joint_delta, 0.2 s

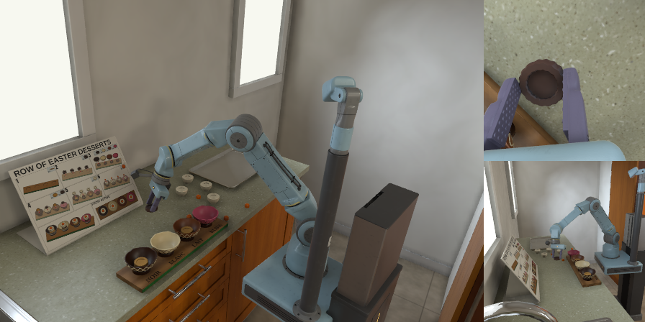R joints -35 35 -18 93 30 51 92, 587 285 99, 15 40 -91, 92 -39 -2, 43. Torso joints 511. Base. Camera -422 1034 884, 56 -71 -43, -76 -64 7

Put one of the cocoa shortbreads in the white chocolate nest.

R464468518541492488488498 B500500500
